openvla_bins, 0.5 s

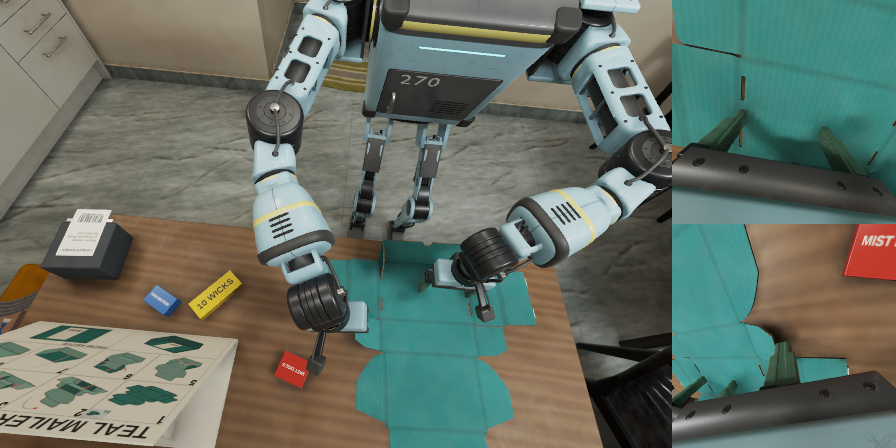R 28 216 638, 28 48 84, -96 8 27, 0. L 252 153 708, -4 49 87, -99 -10 1, 99. Base. Camera 1497, 4 -48 -87

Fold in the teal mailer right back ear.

155 123 117 128 119 133 0 128 128 128 128 128 128 232 128 128 128
